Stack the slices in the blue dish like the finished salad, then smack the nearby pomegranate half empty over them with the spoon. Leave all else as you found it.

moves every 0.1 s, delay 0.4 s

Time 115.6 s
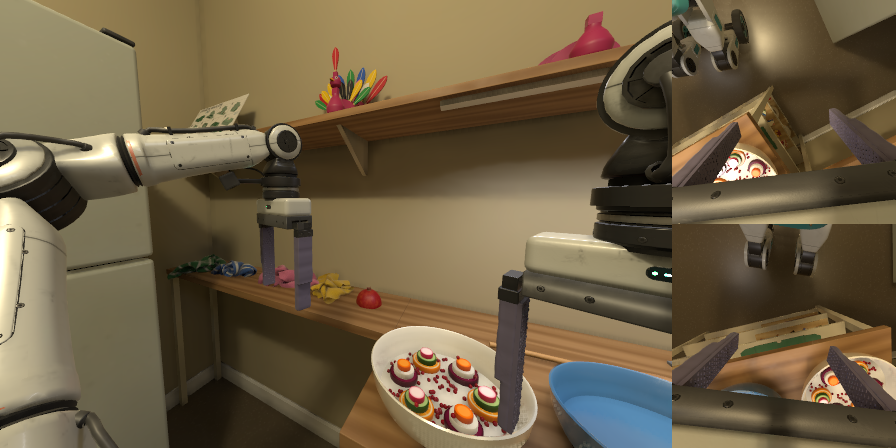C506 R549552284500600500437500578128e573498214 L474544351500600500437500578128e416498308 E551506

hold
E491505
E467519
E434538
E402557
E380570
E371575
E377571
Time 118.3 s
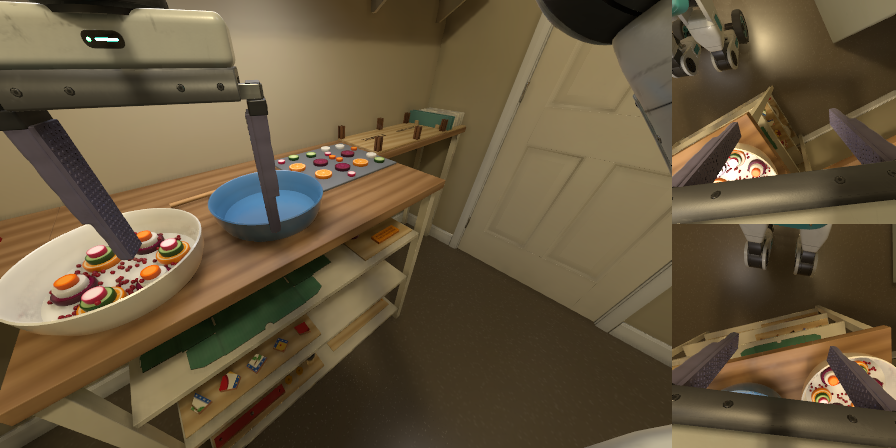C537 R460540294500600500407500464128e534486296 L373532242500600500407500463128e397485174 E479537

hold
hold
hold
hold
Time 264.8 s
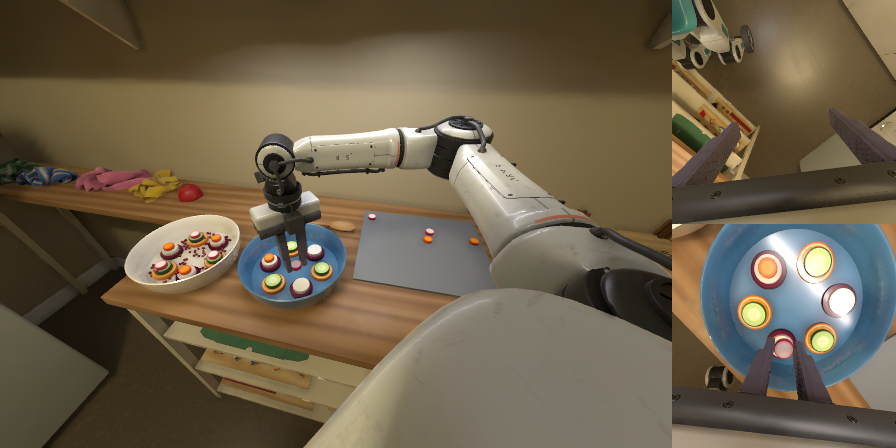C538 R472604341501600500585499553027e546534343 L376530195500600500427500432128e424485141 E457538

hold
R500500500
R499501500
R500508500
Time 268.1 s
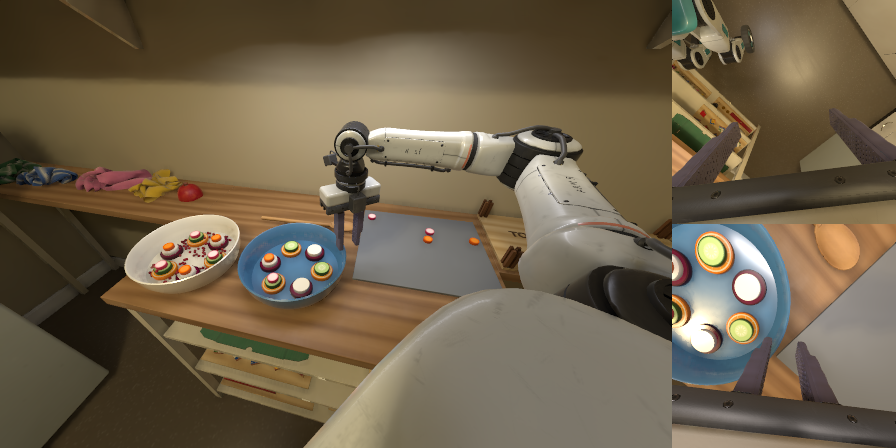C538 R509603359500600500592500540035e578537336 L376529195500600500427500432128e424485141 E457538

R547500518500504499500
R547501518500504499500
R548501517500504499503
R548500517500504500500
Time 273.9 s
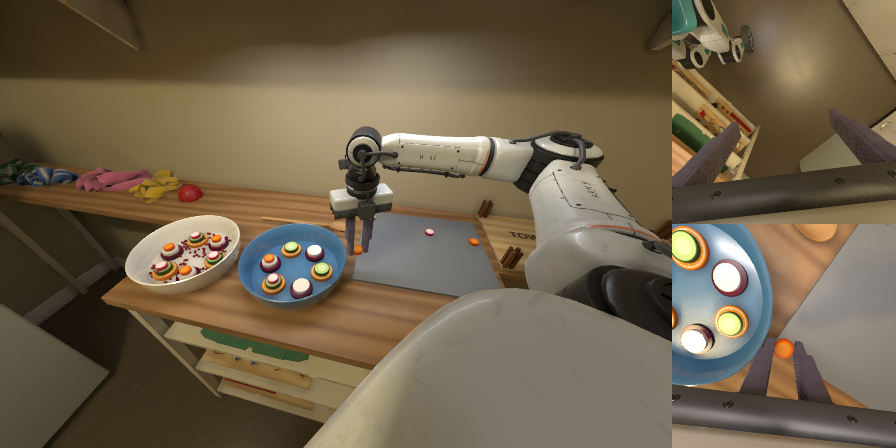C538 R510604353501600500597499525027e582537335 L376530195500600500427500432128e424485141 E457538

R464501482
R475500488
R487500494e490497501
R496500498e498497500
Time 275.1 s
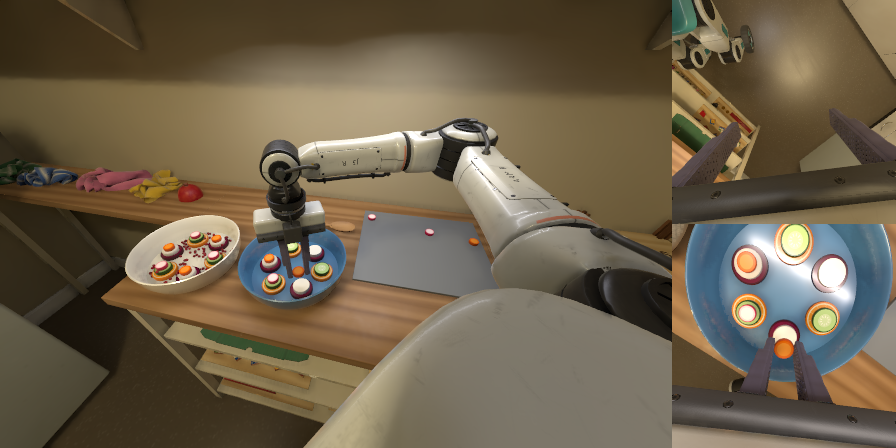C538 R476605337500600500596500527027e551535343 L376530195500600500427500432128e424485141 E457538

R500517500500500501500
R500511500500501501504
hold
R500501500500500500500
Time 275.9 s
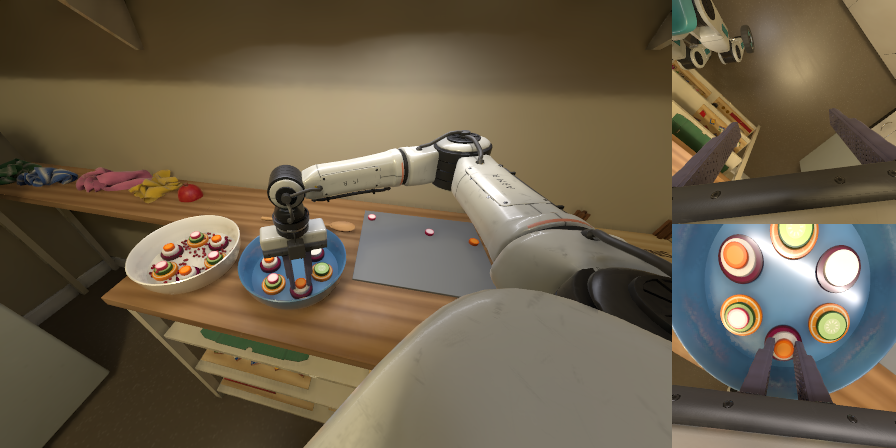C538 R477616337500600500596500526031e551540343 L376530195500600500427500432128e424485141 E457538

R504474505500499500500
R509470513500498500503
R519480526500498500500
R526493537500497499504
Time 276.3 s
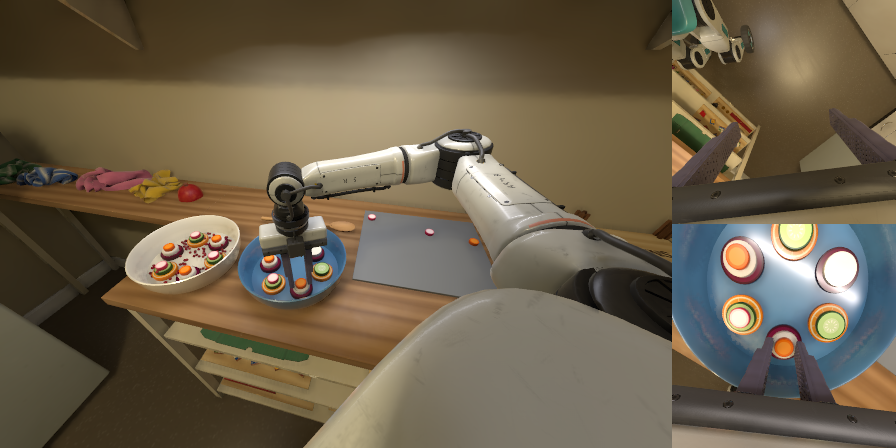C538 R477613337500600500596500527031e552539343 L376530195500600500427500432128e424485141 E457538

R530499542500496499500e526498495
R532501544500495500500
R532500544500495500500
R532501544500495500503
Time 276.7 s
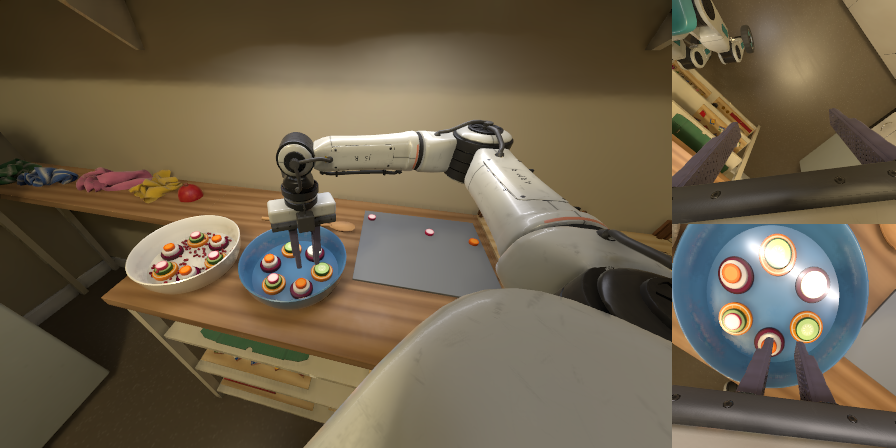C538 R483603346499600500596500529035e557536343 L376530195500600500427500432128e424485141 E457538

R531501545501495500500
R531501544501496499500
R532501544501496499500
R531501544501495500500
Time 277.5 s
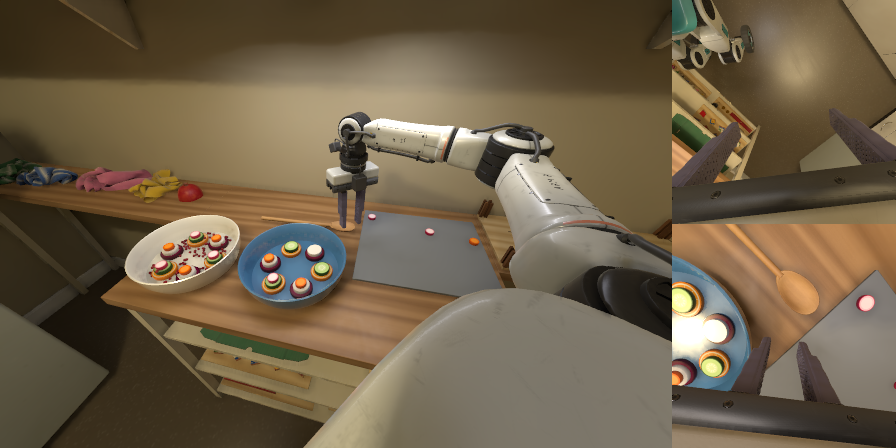C538 R511604385500600499590500543038e571537339 L376530195500600500427500432128e424485141 E457538

R524501535501496499500
R516500525
R508500513501499500500
hold
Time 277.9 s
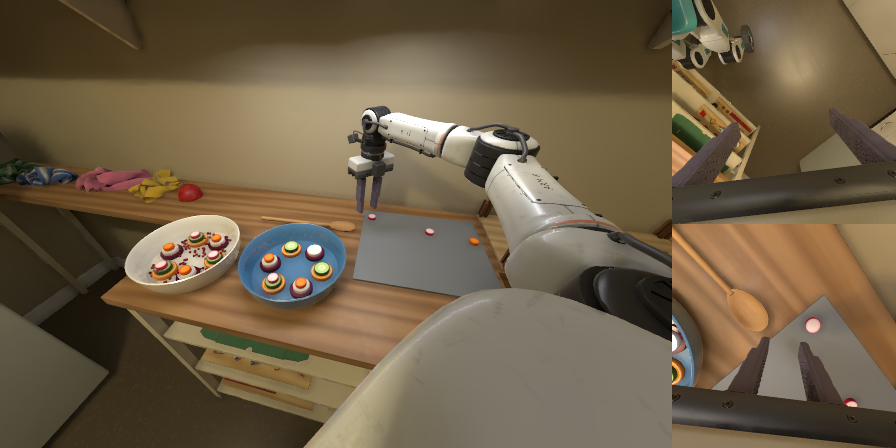C538 R525604404499600499587501549042e567538341 L376530195500600500427500432128e424485141 E457538

hold
hold
hold
hold
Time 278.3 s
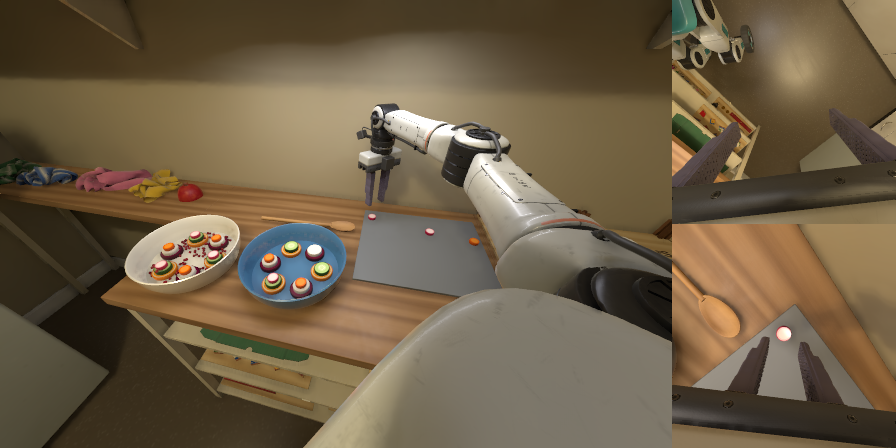C538 R532604413499600499585501552042e557538343 L376530195500600500427500432128e424485141 E457538

hold
R499500500
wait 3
R500511500
R500522500
R500530501501500499500
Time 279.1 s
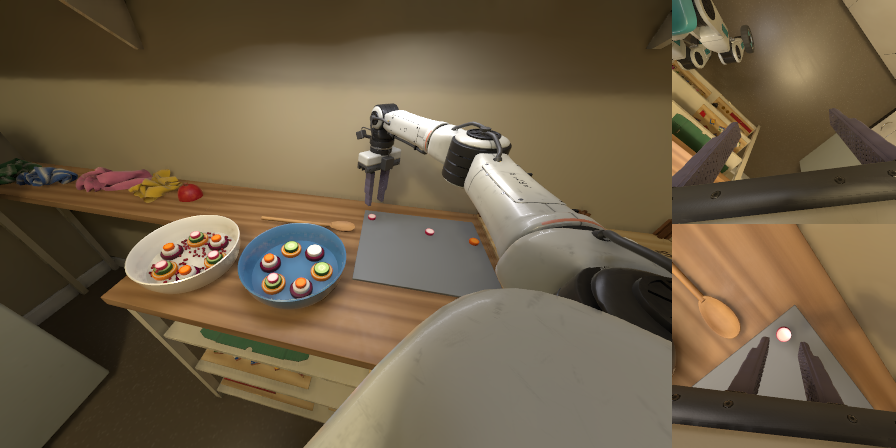C538 R531604413500600500586500552042e557538343 L376530195500600500427500432128e424485141 E457538

R499532501
R500526500
R500517500
R500508500
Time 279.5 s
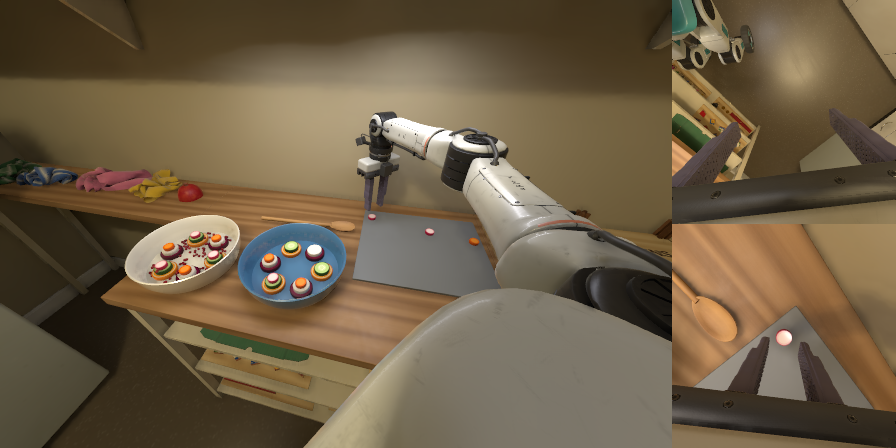C538 R531610413500600500586500552042e557540343 L376530195500600500427500432128e424485141 E457538

hold
hold
R500500500500500500497
R500500500500500500496
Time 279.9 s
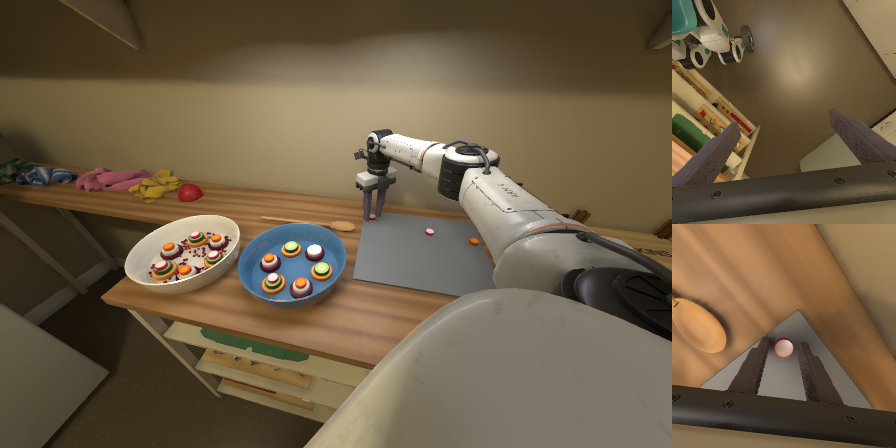C538 R531620413501600500586499552042e557545343 L376530195500600500427500432128e424485141 E457538

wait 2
R500500500500500500497
hold
R500500500500500500497
hold
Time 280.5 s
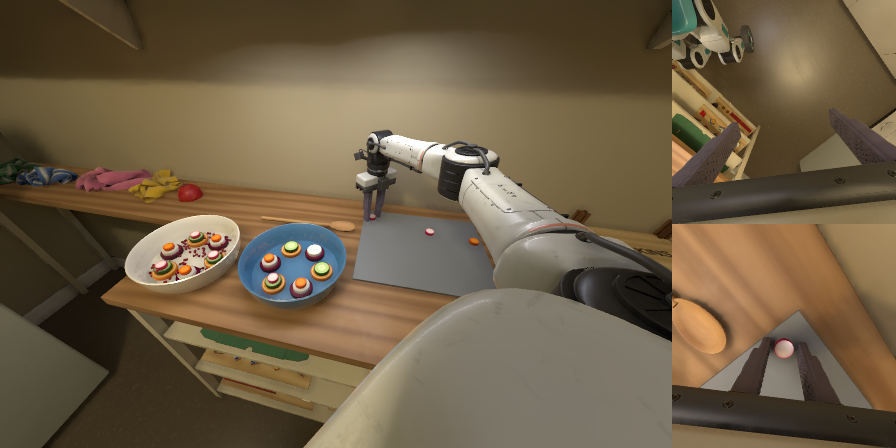C538 R531621413501600501585499552038e557545343 L376530195500600500427500432128e424485141 E457538

R500500500500500500497
hold
R500500500500500500497
hold
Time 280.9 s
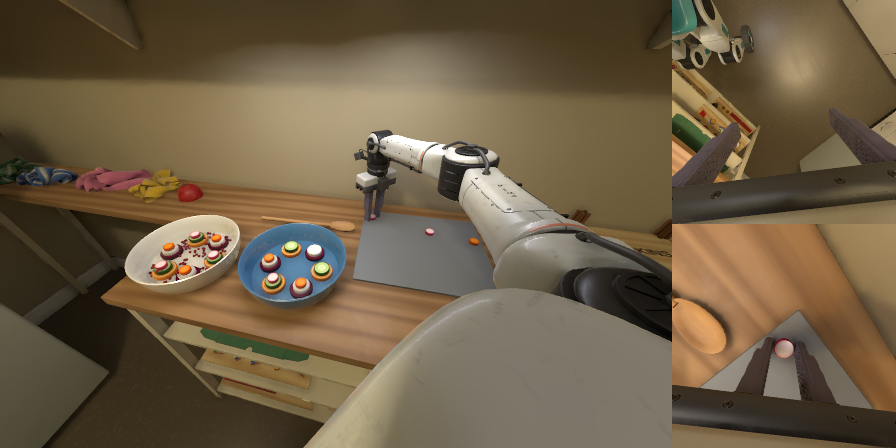C538 R531621413501600501585499552032e557545343 L376530195500600500427500432128e424485141 E457538

R500499500
R500493500
R498486498
R493478490e514486499
R488472480e521482496
R482472472
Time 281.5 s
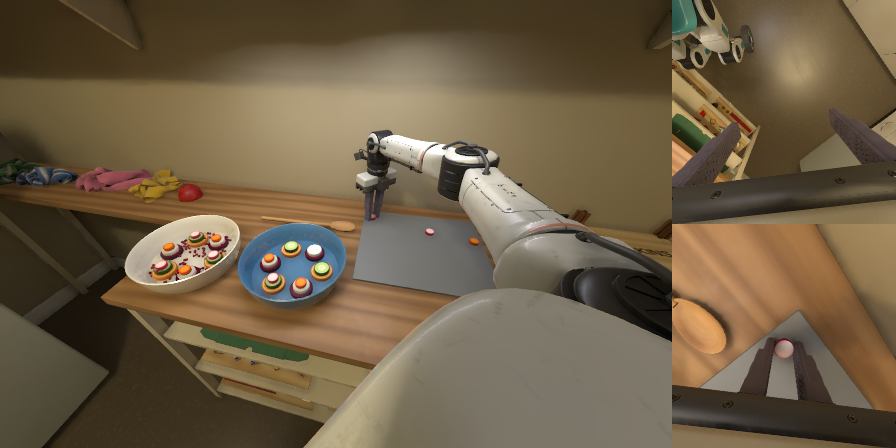C538 R531620413501600501585499552027e557545343 L376530195500600500427500432128e424485141 E457538

R478475467
R476482463
R474490461
R473496459
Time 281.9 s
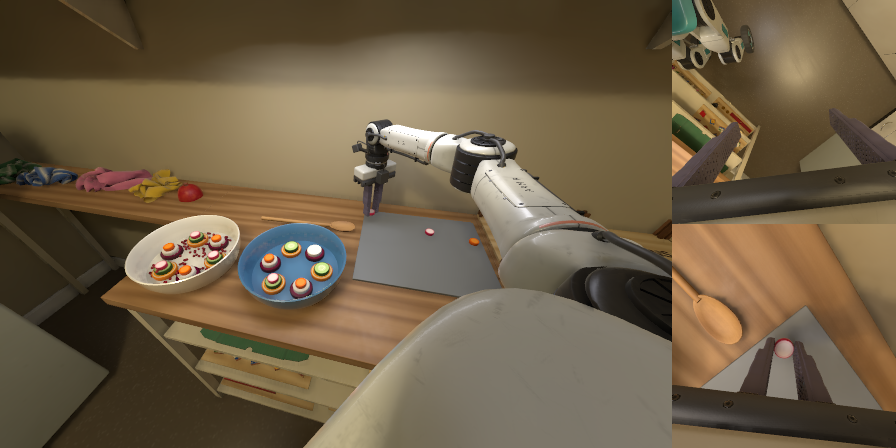C538 R528611409501600501585499552027e562540342 L376530195500600500427500432128e424485141 E457538

R472500458
R472501458
R472502458
R472502458
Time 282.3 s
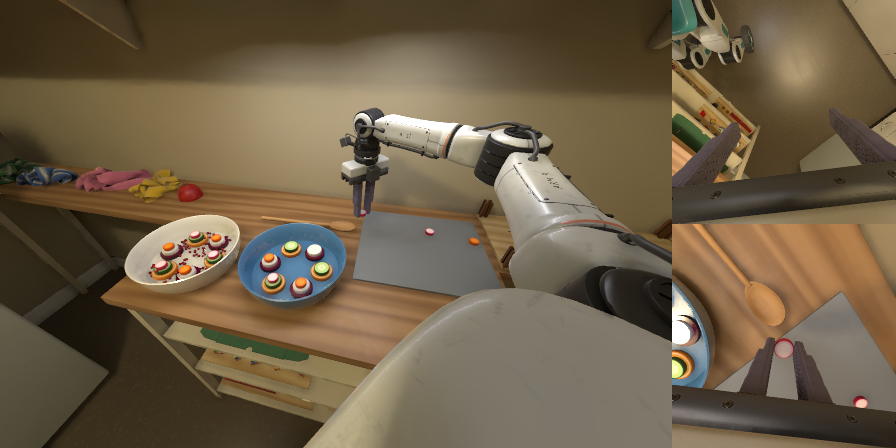C538 R517603393501600502586499552027e571537339 L376530195500600500427500432128e424485141 E457538

R472501459
R472501459e486495504
R473501460
R479500469
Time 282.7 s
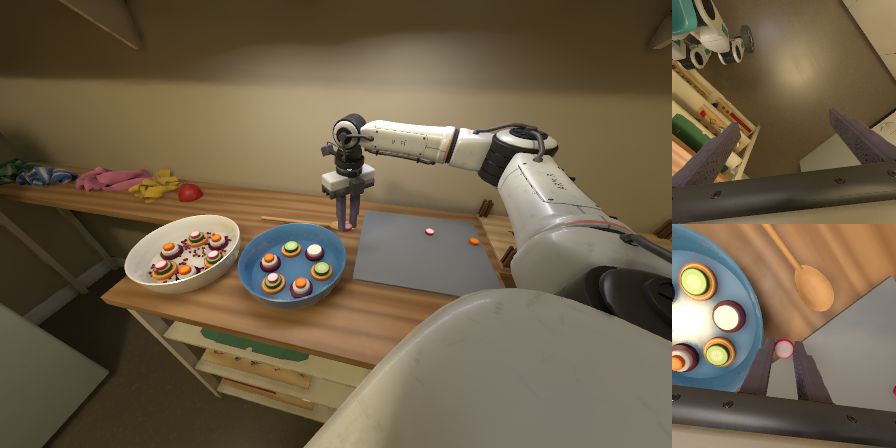C538 R505603374501600501586499552027e571537339 L376530195500600500427500432128e424485141 E457538

R486501479
R493501489
hold
hold
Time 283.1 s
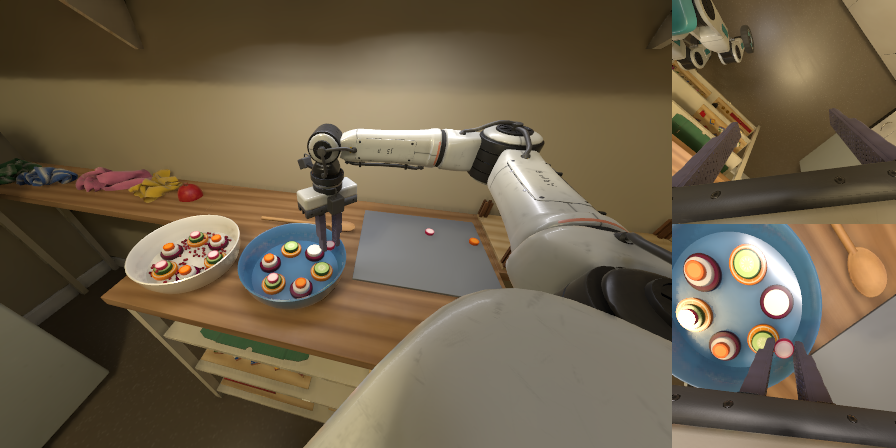C538 R493604356501600501586499552027e566536341 L376530195500600500427500432128e424485141 E457538

R499500500
R499501500
R500507500499501500500
R501515501
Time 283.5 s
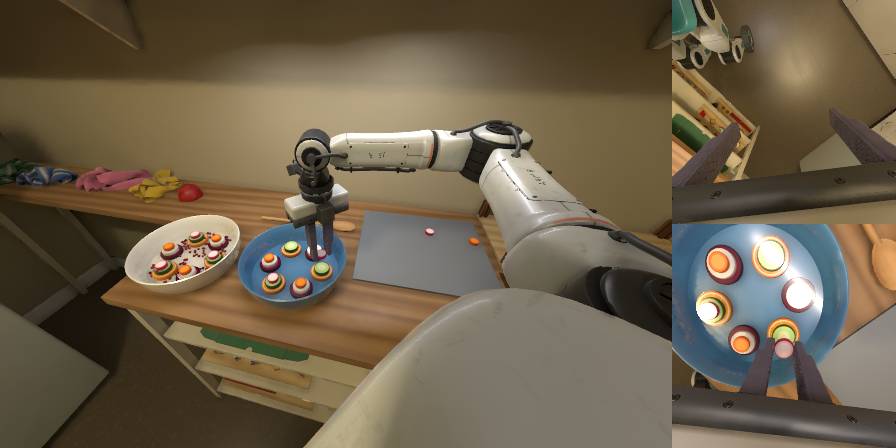C538 R489604350501600501586499552027e563536341 L376530195500600500427500432128e424485141 E457538

R500521501
R500522501500500501500
R499517500
R500511500500500500504
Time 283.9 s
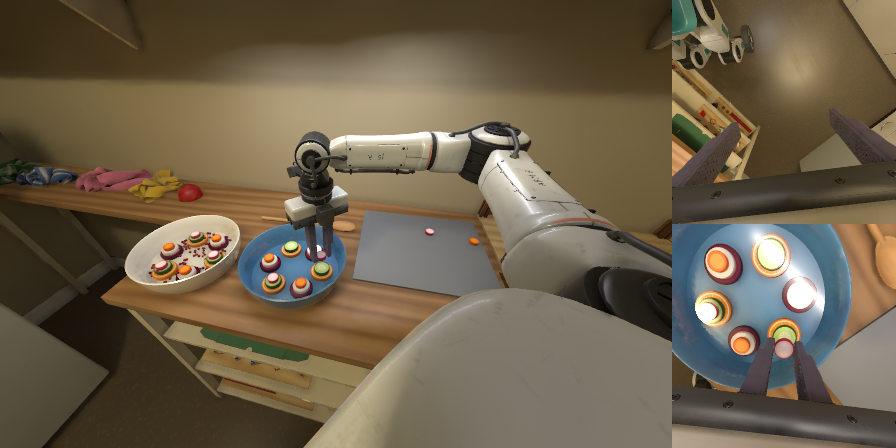C538 R489606350501600500586500551027e563536342 L376530195500600500427500432128e424485141 E457538

R500505500
hold
hold
hold
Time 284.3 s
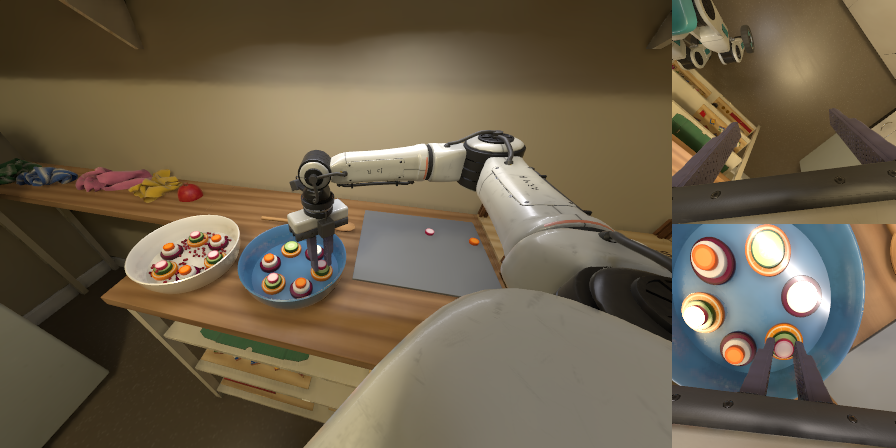C538 R489614351500600500586500551027e563539342 L376530195500600500427500432128e424485141 E457538

hold
R500498500
R500492500
R501485500
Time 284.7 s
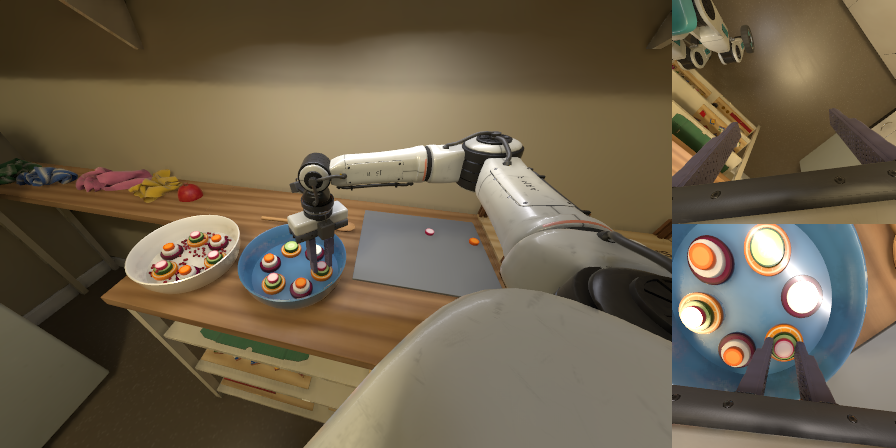C538 R489615351500600500586500551031e563540342 L376530195500600500427500432128e424485141 E457538

R505476501
R511471504500500500503
R526479507
R540491510
R548498511500501500500
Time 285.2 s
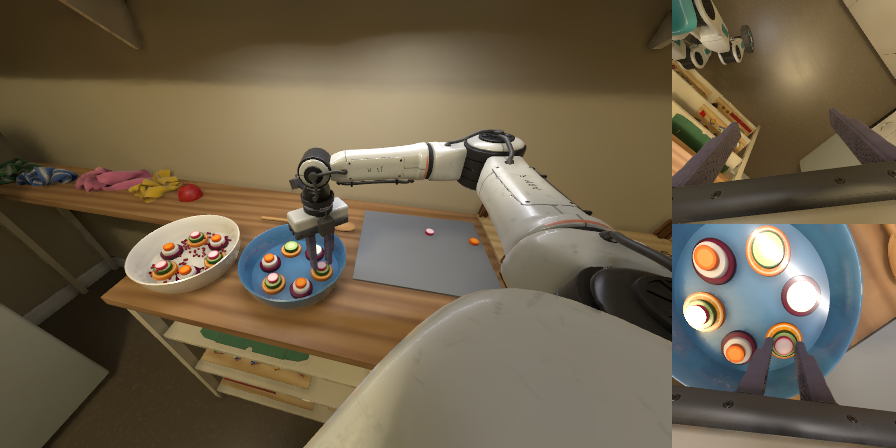C538 R489612351500600500586500551031e563539342 L376530195500600500427500432128e424485141 E457538

R549500512
R549501512
R549501512
R550500513
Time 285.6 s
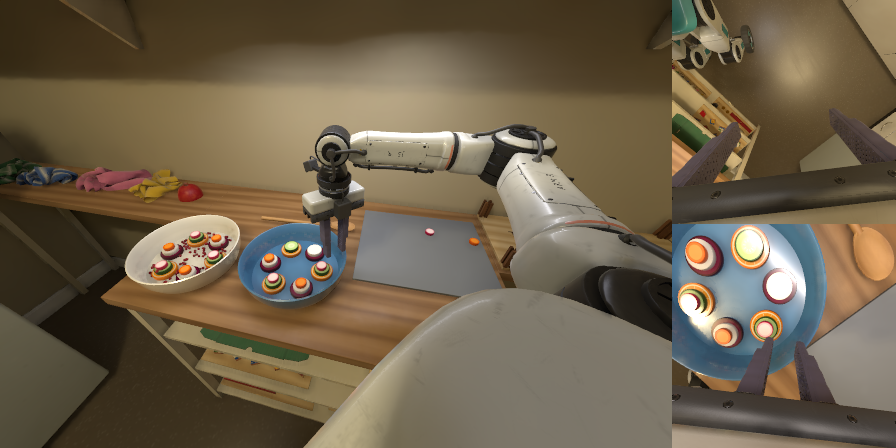C538 R500603353500600500586500551034e574537338 L376530195500600500427500432128e424485141 E457538

R550500513500501500503
R550501512
R550501512500500499504
R550501512500500499500e520505477
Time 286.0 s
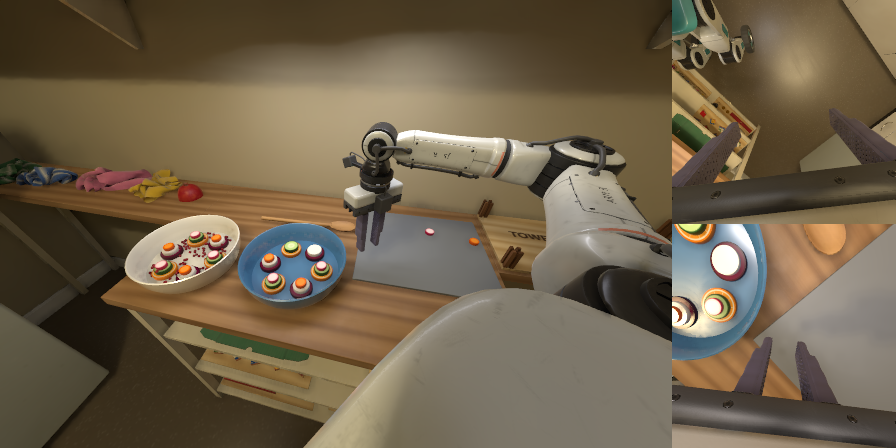C538 R522603359500600500586500550034e591539329 L376530195500600500427500432128e424485141 E457538

R550501512e517507479
R550500512e514506481
R549500513500501499500e511504483
R549501512e509503486
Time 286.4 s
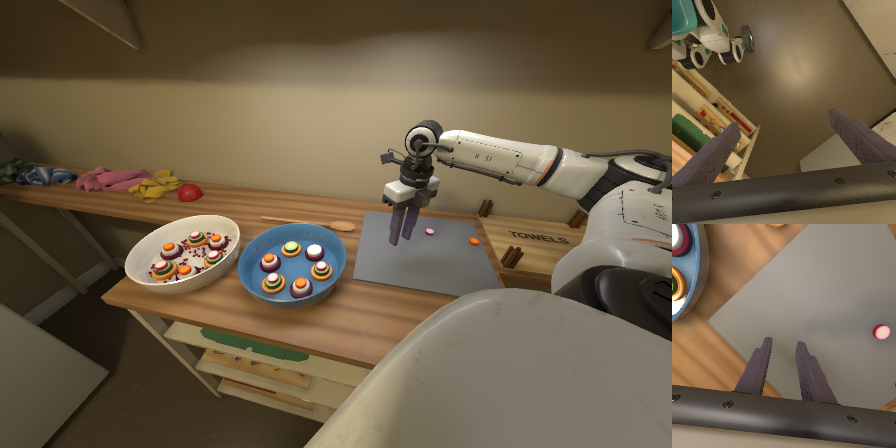C538 R544603364499600500587501550038e603541318 L376530195500600500427500432128e424485141 E457538

R549501512500500500503e508502487
R550501512e506502490
R550501513500501499504e504500493
R549501513e502499496
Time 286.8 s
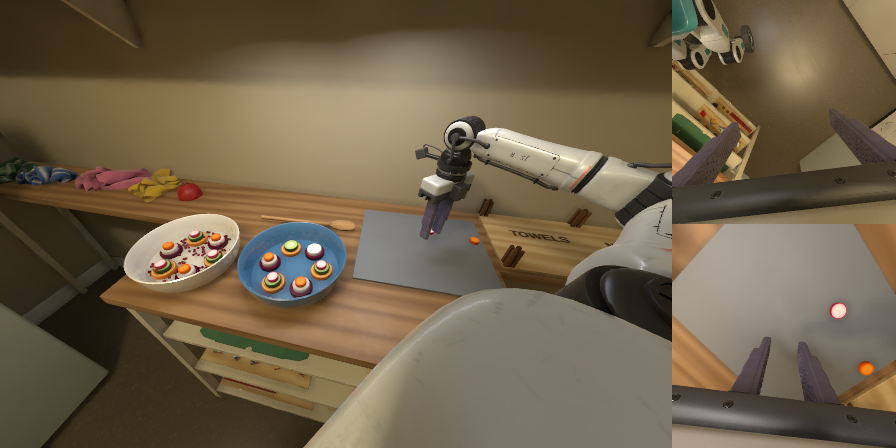C538 R567603370499600499587501549038e610543309 L376529195500600500427500432128e424484142 E457538

R547500512e500501499
R539500509
R527500507
R513500504501500499500
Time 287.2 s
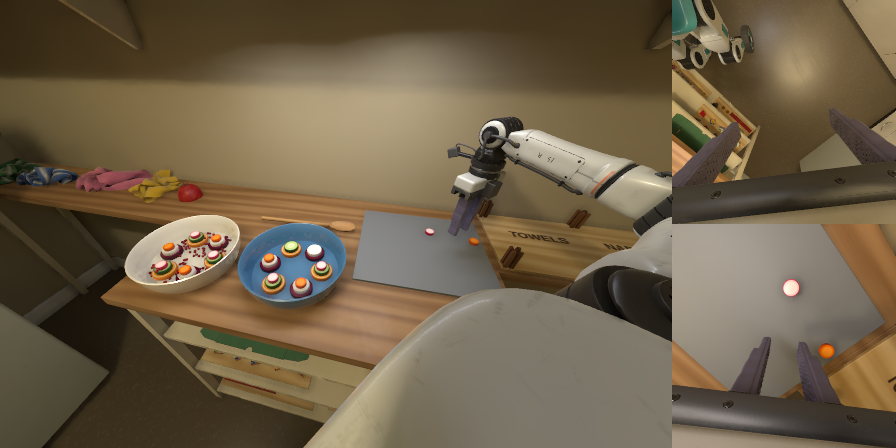C538 R589604375499600499587501549038e613544305 L376530195500600500427500432128e424485141 E457538

hold
R500500500
hold
hold
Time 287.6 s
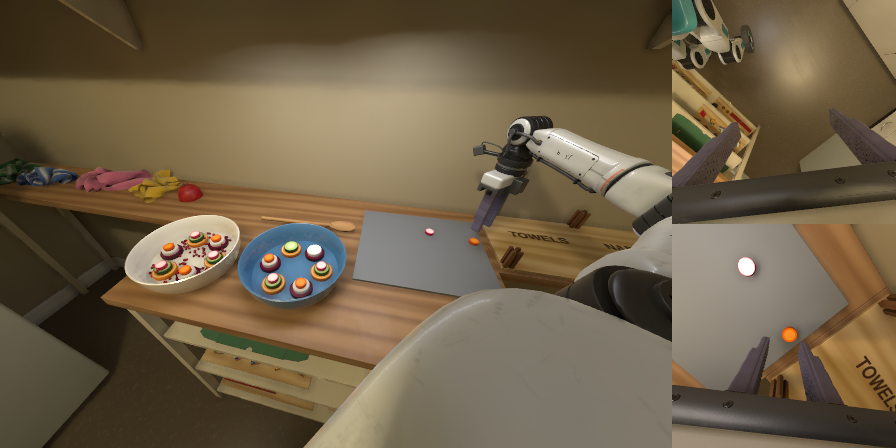C538 R606604379499600499588501548042e613544305 L376530195500600500427500432128e424485141 E457538

hold
R500511501
R500522502
R499530502
R499532502
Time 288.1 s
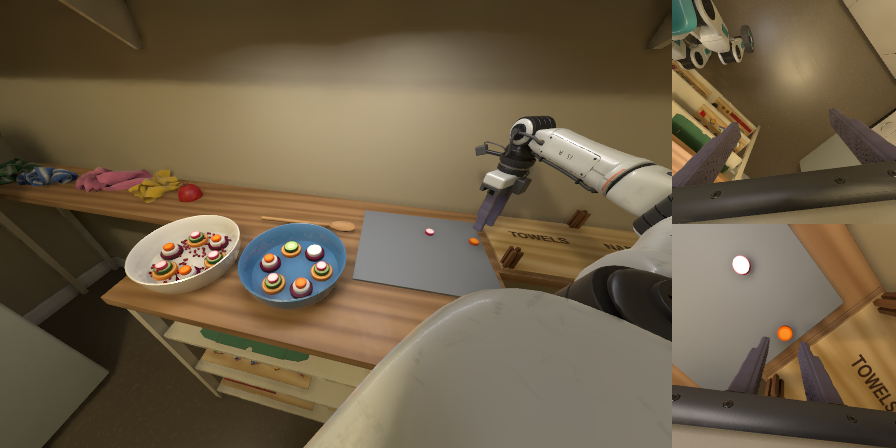C538 R607604379500600500588500548042e613544305 L376530195500600500427500432128e424485141 E457538

R500525501
R500516500501500500500
R500508500
hold
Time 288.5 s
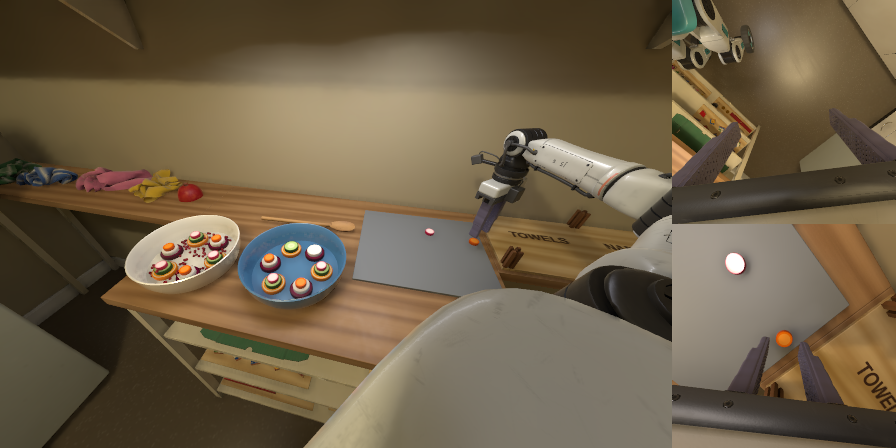C538 R607613380500600499588500548042e613544305 L376530195500600500427500432128e424485141 E457538

hold
R500499500500500500497
R500499500500500500496
hold
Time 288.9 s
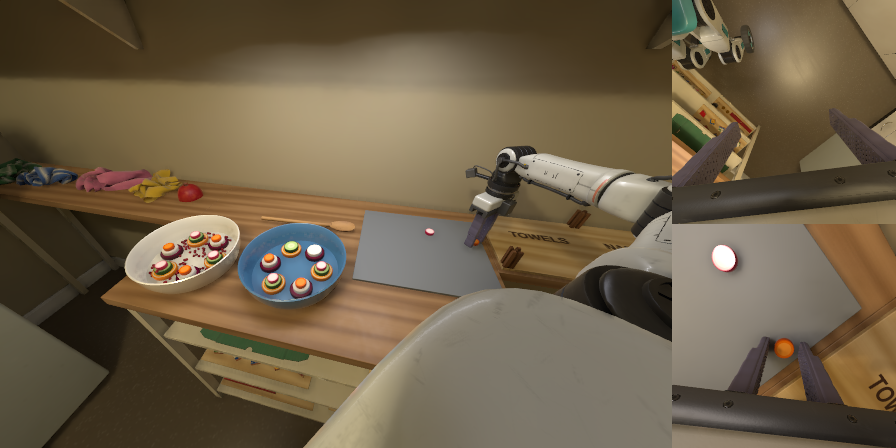C538 R607621380500600500588500548042e612544306 L376530195500600500427500432128e424485141 E457538

hold
R500500500500500500497
hold
R500500500500500500497
hold
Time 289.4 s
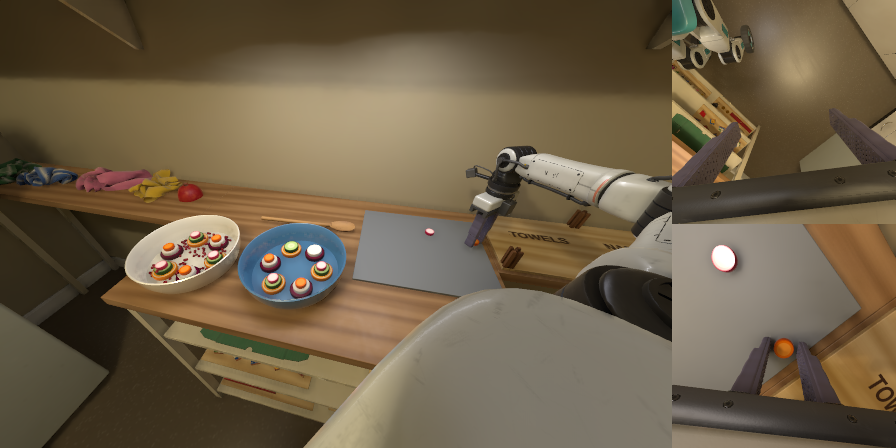C538 R607621380500600500588500548038e612544306 L376530195500600500427500432128e424485141 E457538

R500500500500500500497
hold
R500500500500500500497
hold
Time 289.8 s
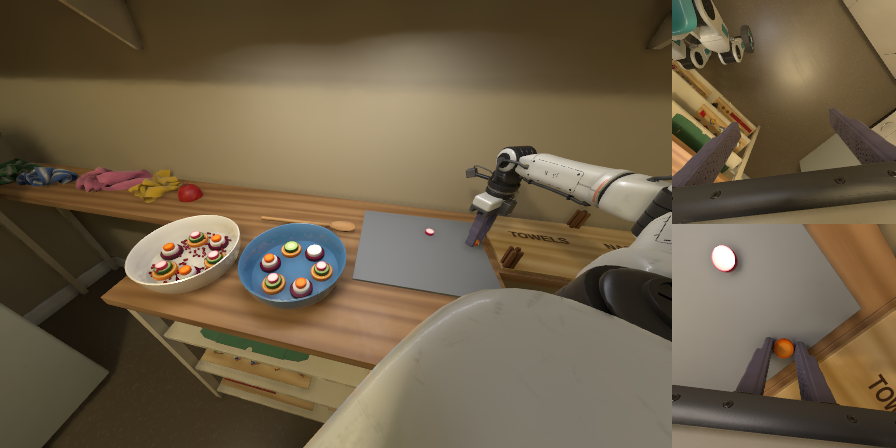C538 R607621380500600500588500548032e612544306 L376530195500600500427500432128e424485141 E457538

R500499500
R499493500
R497486500e501502497
R487478499e501502498
R475472497e500501500
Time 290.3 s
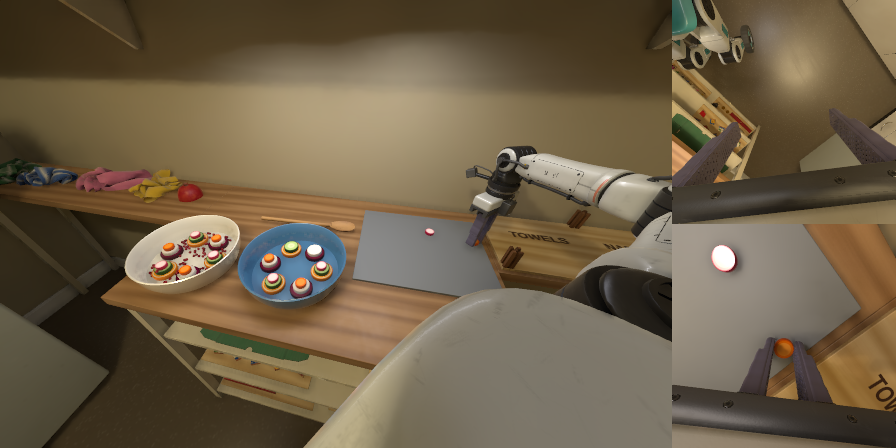C538 R607621380500600500588500548027e612544306 L376530195500600500427500432128e424485141 E457538

R465471496
R459474496
R454483496
R451492495
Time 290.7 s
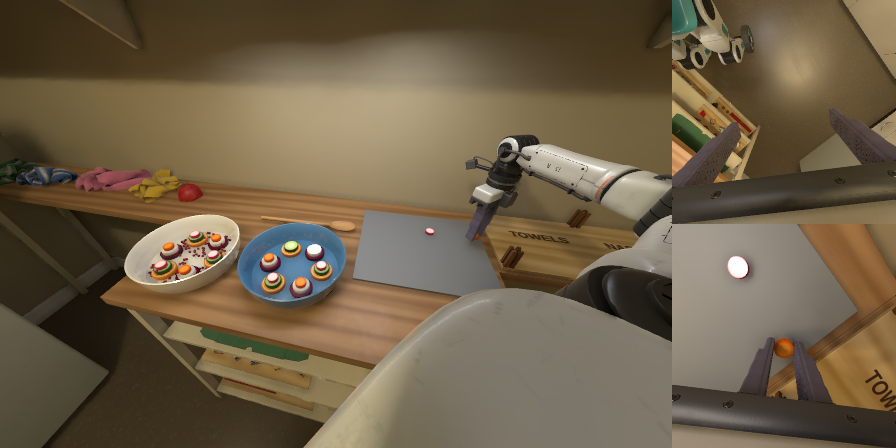C538 R602613380500600500588500548027e613544305 L376529195500600500427500432128e424485141 E457538

R450497495
R449499495
R449501495
R449501495
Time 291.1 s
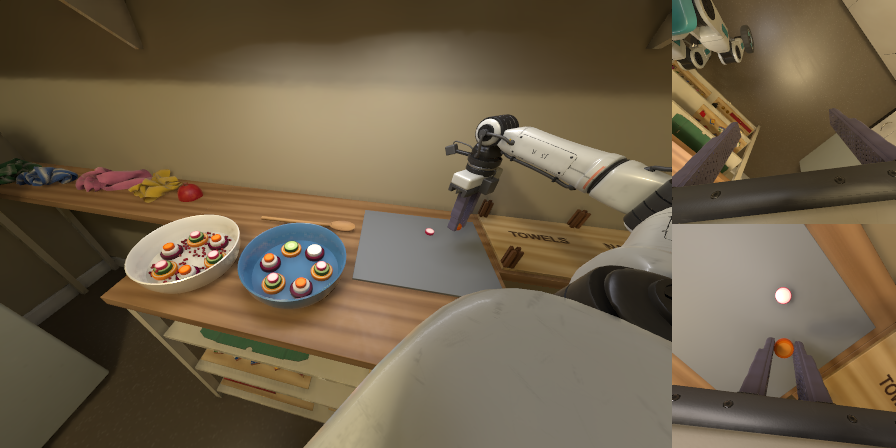C538 R584603378500600501588499548027e611543308 L376529195500600500427500432128e424485141 E457538

R449501495
R449500495
R449500495
R449501495
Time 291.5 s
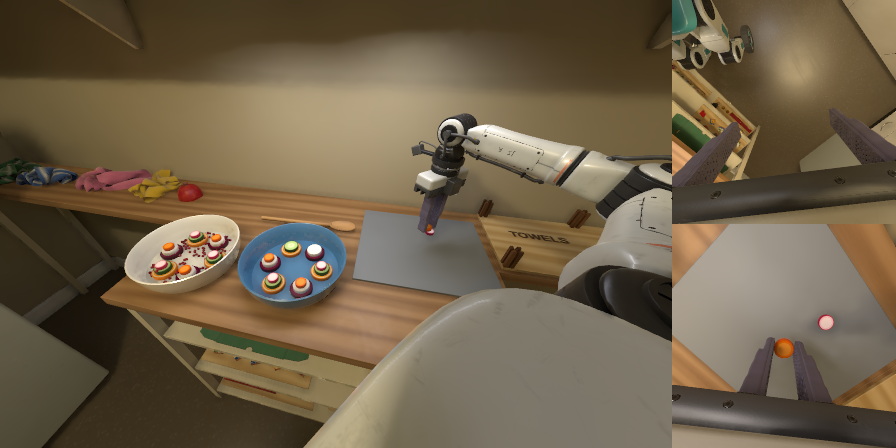C538 R561603376501600500588499548027e606541314 L376529195500600500427500432128e424485141 E457538

R449501495e472493522 Le499500500
R449500495
R449499496
R449501495
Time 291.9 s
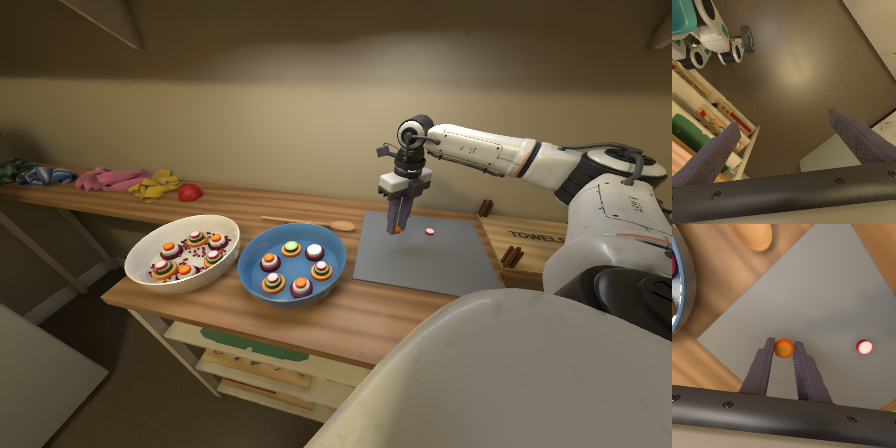C538 R538603374501600500588499548027e597540324 L376529195500600500427500432128e424485141 E457538

R449501495
R449500495
R449500495
R451501495
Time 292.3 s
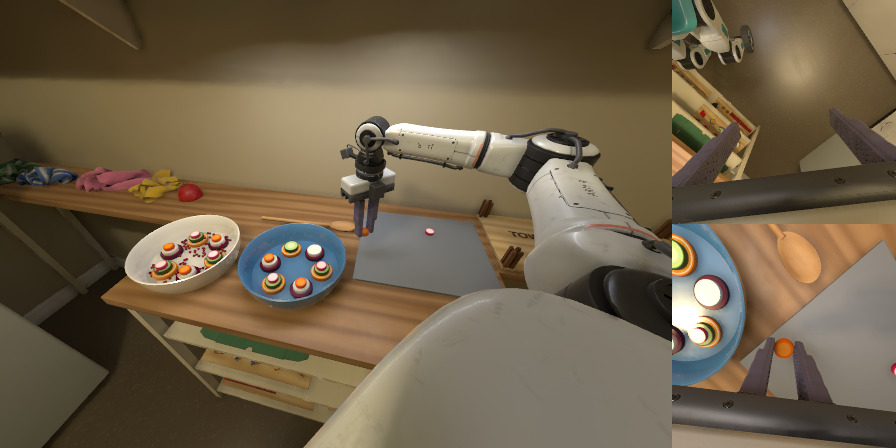C538 R515603371501600500588499548027e583537334 L376530195500600500427500432128e424485141 E457538

R461501496
R473500498
R487500499
R496500499
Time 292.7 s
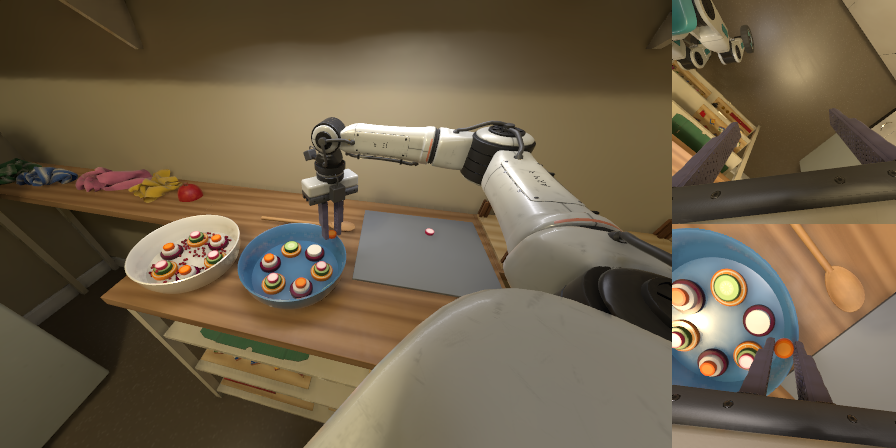C538 R493604369501600500588500548027e565536341 L376530195500600500427500432128e424485141 E457538

hold
hold
hold
hold
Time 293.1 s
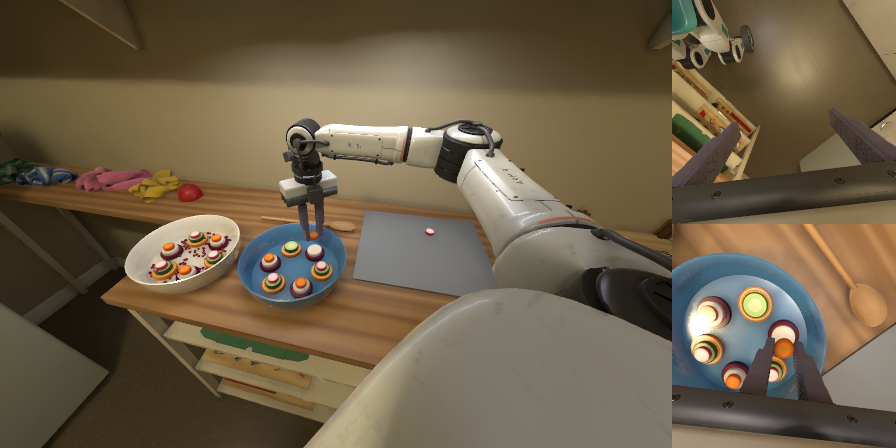C538 R483604368501600500588500548027e553536343 L376530195500600500427500432128e424485141 E457538

R502500501
hold
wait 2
R500507499
R500516499e500502500
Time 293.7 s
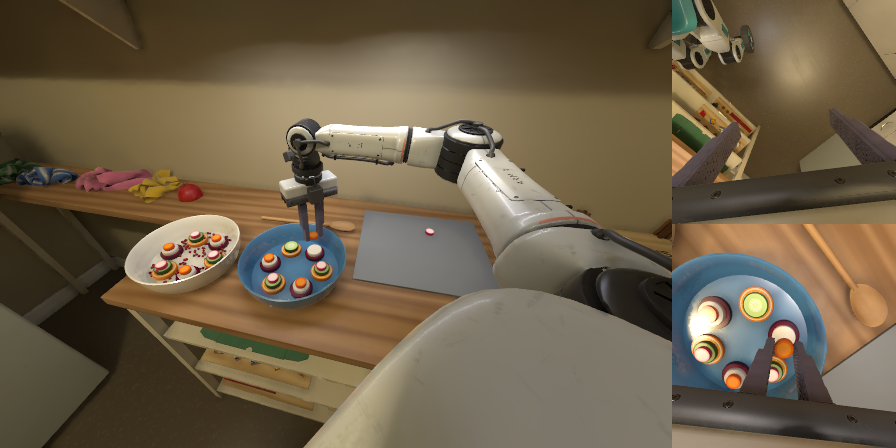C538 R483604368500600500588500548027e554536343 L376530195500600500427500432128e424485141 E457538

R500522499
R499522499
R500517499
R500511500500500500504
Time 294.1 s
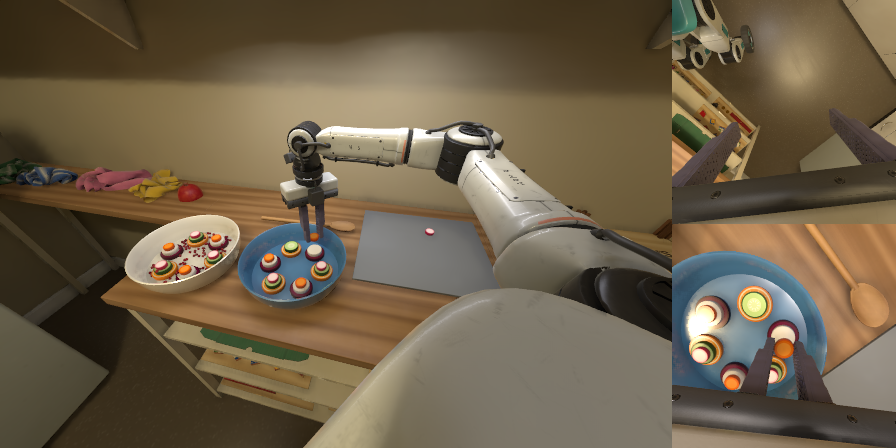C538 R483606368500600500588500548027e554537343 L376530195500600500427500432128e424485141 E457538

hold
hold
R500500500
R500499500
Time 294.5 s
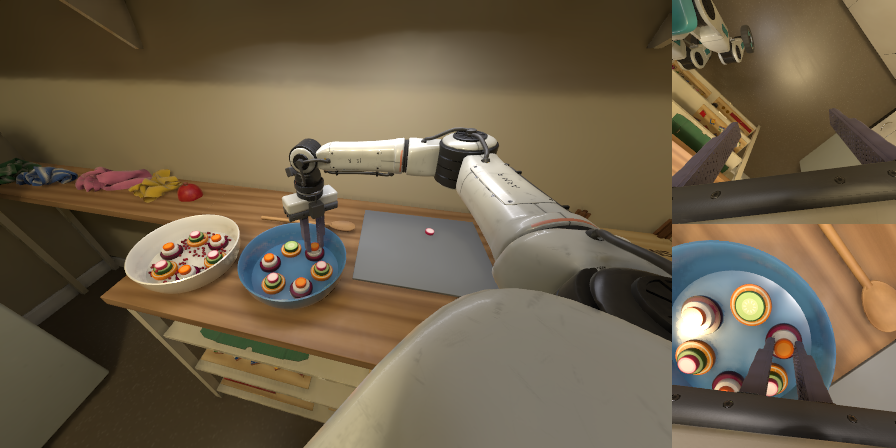C538 R483614368500600500588500548027e553539343 L376529195500600500427500432128e424485141 E457538

R500493500
R500485500
R504476501
R511471503500501500503
